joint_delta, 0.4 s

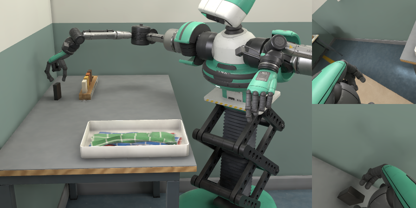R joints 83 93 -66 82 64 -69 48, 480 -681 899, -1 0 -100, 57 -82 -1, 42, tips 15 18 124, 24 75 125, 6 75 125, -10 40 66, -22 39 59. L joints 149 90 -117 138 72 -82 60, 443 290 955, 1 -1 -100, -98 -19 0, 30, tips 15 -16 124, 15 -78 126, 6 -44 74, -10 -40 66, -21 -39 59. Torso joints 157. Base. Camera 1413 765 1352, -70 -63 -33, -67 75 0

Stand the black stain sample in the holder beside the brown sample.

R485485489481489522522490t500505500i499495500m500495500r500500500l500500500 L500500500500500500500501t500500500m500500500r500500500l500500500 B500500500
